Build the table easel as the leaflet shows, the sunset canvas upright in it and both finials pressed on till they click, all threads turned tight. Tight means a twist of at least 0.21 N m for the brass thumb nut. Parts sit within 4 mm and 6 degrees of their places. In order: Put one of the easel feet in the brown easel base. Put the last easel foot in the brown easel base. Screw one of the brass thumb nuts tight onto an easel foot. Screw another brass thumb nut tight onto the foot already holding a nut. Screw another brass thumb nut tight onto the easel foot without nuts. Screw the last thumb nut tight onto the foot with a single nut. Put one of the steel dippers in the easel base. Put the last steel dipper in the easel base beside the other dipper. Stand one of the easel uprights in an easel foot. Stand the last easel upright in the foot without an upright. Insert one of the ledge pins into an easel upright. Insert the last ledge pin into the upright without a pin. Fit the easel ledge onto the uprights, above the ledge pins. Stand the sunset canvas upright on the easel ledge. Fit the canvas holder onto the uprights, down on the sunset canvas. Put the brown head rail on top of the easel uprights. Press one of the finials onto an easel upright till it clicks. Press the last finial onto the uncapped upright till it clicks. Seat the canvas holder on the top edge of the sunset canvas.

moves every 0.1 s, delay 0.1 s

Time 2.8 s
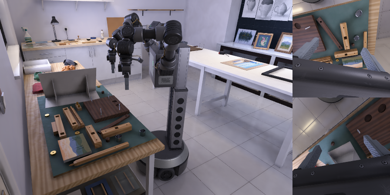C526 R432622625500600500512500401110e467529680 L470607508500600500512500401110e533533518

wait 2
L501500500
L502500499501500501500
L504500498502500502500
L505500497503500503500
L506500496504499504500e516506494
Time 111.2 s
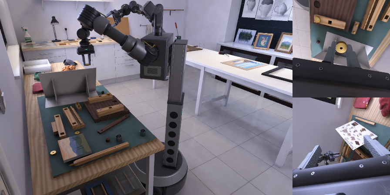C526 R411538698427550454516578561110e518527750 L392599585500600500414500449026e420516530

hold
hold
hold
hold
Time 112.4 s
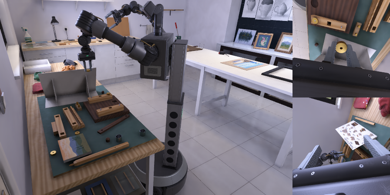C526 R411538698427550454516578561110e518527750 L392616585500600500414500449026e414526531

L501563499e483537505
L501563499
L501562499
L501557499
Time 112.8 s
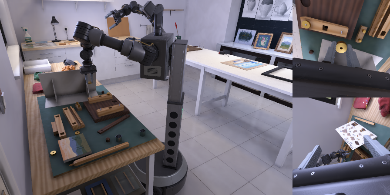C526 R412538699427550454516578561110e518527750 L393640585500600500414500449026e407541533

L501545499
L501530499
L501515500
hold
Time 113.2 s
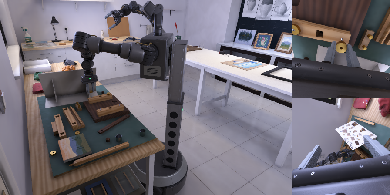C526 R411538698427550454516578561110e518527750 L393653585500600500414500449026e405550534

L500500500
hold
hold
hold
hold
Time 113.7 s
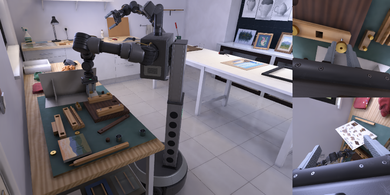C526 R411538698427550454516578561110e518527750 L393654585500600500414500449026e405551534

hold
L501499499
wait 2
L500500500
hold
L500501500
L500501500
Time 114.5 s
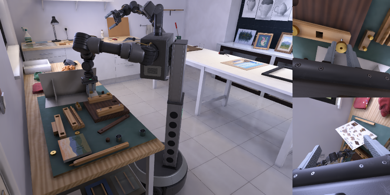C526 R411538698427550454516578561110e518527750 L393654584500600500414500449026e405551534

L500503500
L500504500e500500503
L500505500
L499505500
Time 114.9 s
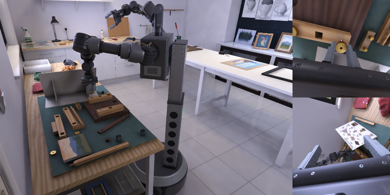C526 R411538698427550454516578561110e518527750 L393655584500600500414500449026e405552535

L499506500500500499500
L500506500
L500506500
L500506500
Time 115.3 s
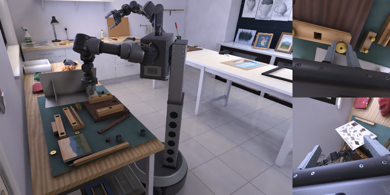C526 R411538698427550454516578561110e518527750 L393658584501600500414500449026e404553535

L500506499
L500505500
L499505500
L499505500
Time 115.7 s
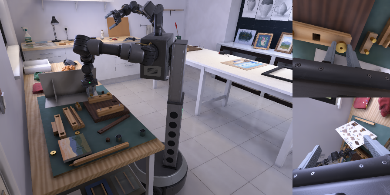C526 R411538698427550454516578561110e518527750 L392660584501600500414500449026e404555535

L500506500
L501506500
L501506500
L500506499
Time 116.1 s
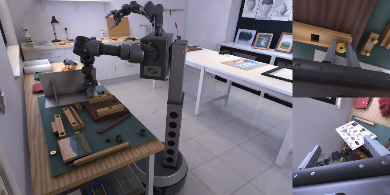C526 R411538698427550454516578561110e518527750 L393662584501600500414500449026e404557536

L500505499
L500504500
L500502500
L500500500
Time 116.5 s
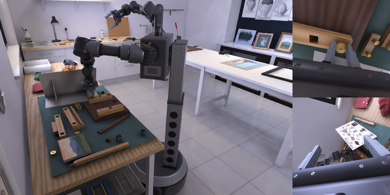C526 R412538698427550454516578561110e518527750 L392664584500600500414500449026e403558536

hold
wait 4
L500500500500522500500
L500500500500545500500e500499500
L500500499500560500500
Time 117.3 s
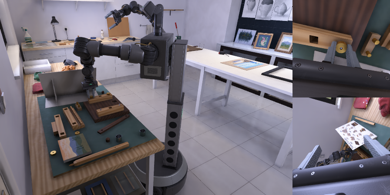C526 R411538698427550454516578561110e518527750 L392664584501600500407500463025e404557536

L500500499500561500500e500500499
L500500499500562500500
L500500500501562500500e500499499
L500500500501562500500e500500498
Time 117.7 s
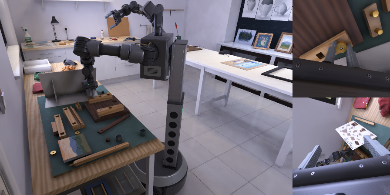C526 R411538699427550454516578561110e518527750 L392664584501600500405501532025e404557536

L500500500501562500500e500501499
L500500499500563500500e500503498
L501500499500562501500
L501500499501562501500e500502498
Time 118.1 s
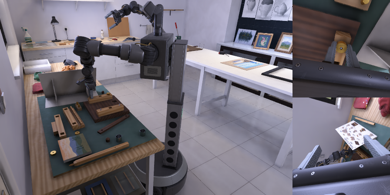C526 R411538699427550454516578561110e518528750 L392664584501600500467501594025e404558536

L501500499501563500500
L501500499501563500500e500501498
L501500499500562500500e500501499
L501500499501563500500
